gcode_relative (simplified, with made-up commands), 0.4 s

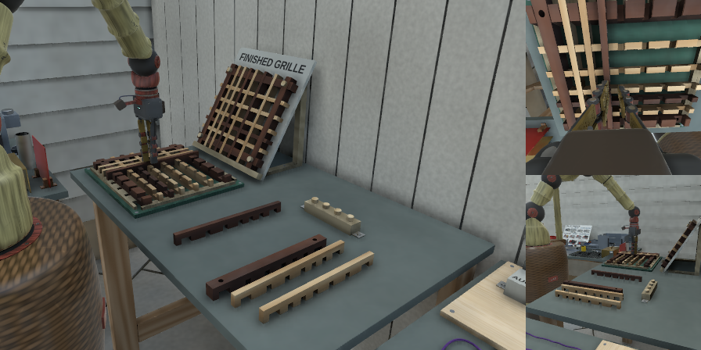R 332 581 921, 0 0 -100, 36 -93 0, 18. Base. Camera 277 -703 1386, 28 88 -39, 96 -29 2

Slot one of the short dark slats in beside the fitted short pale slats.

G91 G1 X1.0 Y-0.7 Z-11.0
